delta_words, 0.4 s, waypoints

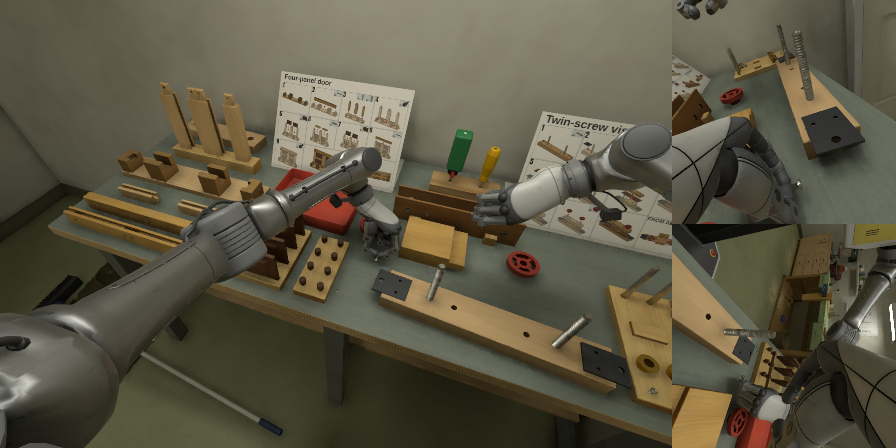R 291 451 475, -40 66 64, -82 6 -58, 9, tips 17 33 122, 18 69 124, 6 47 80, -11 43 71. L 103 642 508, -8 96 -28, -96 0 28, 0, tips 19 -44 122, 20 -58 123, 7 -48 73, -11 -44 65. Base. Head 11 46. Camera 1469, 0 72 69, 100 0 0

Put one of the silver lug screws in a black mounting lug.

R right 14 down 14 near 58 tipnear 4 ccw 7 tipleft 5 close 1t500500500i500500500m500499500r500500500 L right 0 open 1t500496499i500503499m500500500r500500500 B500500500
